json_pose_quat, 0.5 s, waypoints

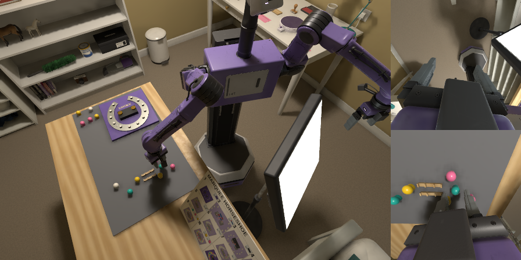R 321 -466 70, -1 1 -100, -54 84 1, 40. L 439 391 306, 0 0 -100, 0 -100 0, 94. Base. Camera 834 -356 1060, -56 8 -83, 19 98 -3
{"right": {"position": [0.321, -0.466, 0.070], "rotation": [0.002, 0.280, -0.960, -0.003], "gripper": 0.040}, "left": {"position": [0.439, 0.391, 0.306], "rotation": [0.000, 1.000, 0.000, 0.000], "gripper": 0.094}, "base": [0.000, 0.000, 0.000]}

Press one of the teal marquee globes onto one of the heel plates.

{"right": {"position": [0.325, -0.466, 0.061], "rotation": [-0.002, 0.280, -0.960, -0.003]}, "left": {"position": [0.438, 0.390, 0.306]}}
